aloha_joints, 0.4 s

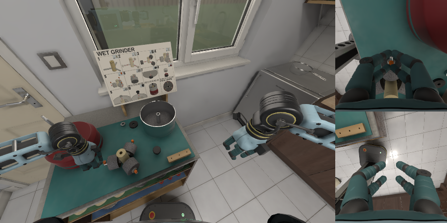R joints 71 82 -64 144 -85 97 -39, 305 -256 1040, 0 -1 -100, 18 -98 1, 21, tips 19 -19 131, 19 18 131, -19 18 131, -19 -18 131. L joints 87 90 -107 136 -106 78 64, 314 320 920, -1 3 -100, 96 29 0, 0, tips 19 7 131, 19 -6 131, -19 -8 131, -19 5 131. Torso joints 743. Base. Camera 132 -1 1443, 68 -1 -73, -1 -100 0
[1.518, 1.575, -1.871, 2.368, -1.842, 1.354, 1.120, 0.00, 0.019, 0.007, 0.131, 0.019, -0.006, 0.131, -0.019, -0.008, 0.131, -0.019, 0.005, 0.131, 1.245, 1.437, -1.111, 2.509, -1.492, 1.694, -0.687, 0.18, 0.019, -0.019, 0.131, 0.019, 0.018, 0.131, -0.019, 0.018, 0.131, -0.019, -0.018, 0.131, 0.743, 0.000, 0.000, 0.000]

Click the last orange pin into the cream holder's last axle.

[1.516, 1.538, -1.868, 2.359, -1.839, 1.354, 1.147, 0.00, 0.019, 0.005, 0.130, 0.019, -0.002, 0.129, -0.019, -0.003, 0.129, -0.019, 0.001, 0.129, 1.245, 1.436, -1.111, 2.508, -1.492, 1.694, -0.687, 0.18, 0.019, -0.019, 0.131, 0.019, 0.018, 0.131, -0.019, 0.019, 0.131, -0.019, -0.018, 0.131, 0.743, 0.000, 0.000, 0.000]
